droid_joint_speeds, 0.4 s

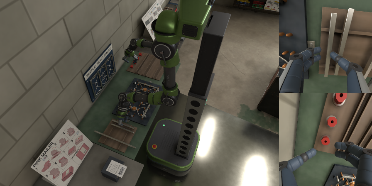R joints 12 14 62 27 -48 132, 571 -291 874, -6 -2 -100, -92 -39 6, 42, tips 0 -30 129, 12 29 131, -12 29 131. L joints 4 -13 86 -42 -74 -81, 346 310 842, 0 0 -100, 0 100 0, 22, tips 0 21 146, 12 -19 147, -12 -18 146. Torso joints 833. Base. Camera -174 1029 2211, 29 -58 -76, -91 -42 -4

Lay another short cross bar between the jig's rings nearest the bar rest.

[0.00, 0.00, 0.00, 0.00, 0.00, 0.00, 0.67, 0.000, 0.000, 0.000, 0.000, 0.000, 0.000, 0.000, 0.000, 0.000, 0.21, 0.01, 0.02, 0.18, 0.12, -0.25, 0.83, 0.000, -0.002, -0.003, 0.000, 0.000, 0.000, 0.000, 0.000, 0.000, 0.000, 0.000, 0.000, 0.000]
